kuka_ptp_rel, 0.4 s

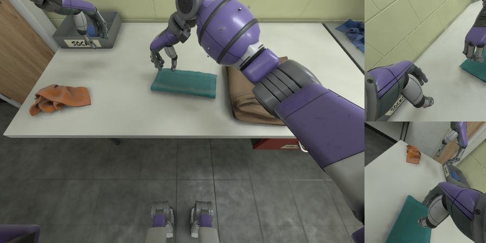R joints 91 7 -51 69 64 -78 -27, 584 60 886, -3 -8 -100, 30 95 -8, 34, tips 15 22 124, 21 71 126, 4 72 125, -13 72 122. L joints 132 56 -109 85 92 -46 9, 629 283 962, 0 0 -100, -94 34 0, 43, tips 15 -18 125, 21 -76 126, 4 -75 126, -12 -76 122. Torso joints 391. Base. Head 0 62. Camera 163 0 1251, 47 0 -88, 0 -100 0

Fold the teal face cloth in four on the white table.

R: PTP_REL {A1 4.66, A2 -10.32, A3 -6.17, A4 -21.48, A5 5.61, A6 7.11, A7 -12.67}
R: GRIP(34.5)
L: PTP_REL {A1 0.11, A2 0.05, A3 0.04, A4 0.03, A5 0.03, A6 -0.10, A7 -0.04}
L: GRIP(43.0)
